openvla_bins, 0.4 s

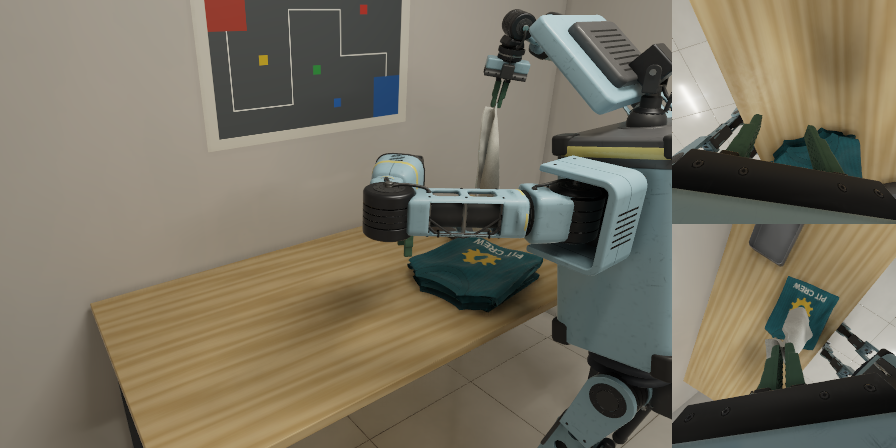R 455 -344 1369, -11 84 52, 97 21 -13, 6. L 179 58 1257, 2 92 38, -11 -38 92, 60. Base. Camera 779, -2 -92 -39

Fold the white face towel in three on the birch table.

128 128 128 128 128 128 16 128 128 128 128 128 128 139 124 176 128
